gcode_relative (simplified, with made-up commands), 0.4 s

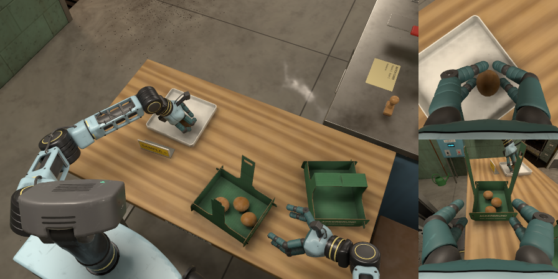R 371 -291 170, 13 91 -40, 99 -14 0, 79, tips 18 -48 131, 19 48 131, -19 48 131, -19 -48 132. L 634 164 44, 43 -32 -84, -60 -80 0, 5, tips 19 14 127, 19 -7 125, -19 -28 131, -19 28 131. Base. Camera -11 -300 1159, 46 27 -85, 47 -88 -3

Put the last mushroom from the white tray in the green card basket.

T1 G91 G1 X0.0 Y0.0 Z0.0 A0.0 B0.0 C0.0 S79.8
T2 G91 G1 X-0.2 Y-0.2 Z26.6 A0.0 B0.0 C0.0 S37.1
T2 M100 (thumb) 0.0 17.8 6.7
T2 M100 (index) 0.0 -29.3 11.5
T2 M100 (middle) 0.0 -28.4 11.8
T2 M100 (ring) 0.0 28.9 11.8
